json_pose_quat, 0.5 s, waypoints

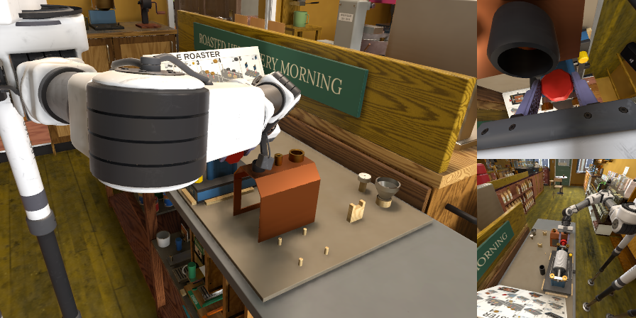R 562 96 141, -18 61 -77, -96 -29 0, 51. Base. Camera 395 -602 494, 22 86 -46, 97 -24 2
{"arm": {"position": [0.562, 0.096, 0.141], "rotation": [0.204, -0.755, 0.560, 0.272], "gripper": 0.051}, "base": [0.000, 0.000, 0.000]}

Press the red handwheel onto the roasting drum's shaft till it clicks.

{"arm": {"position": [0.562, 0.095, 0.141], "gripper": 0.065}}
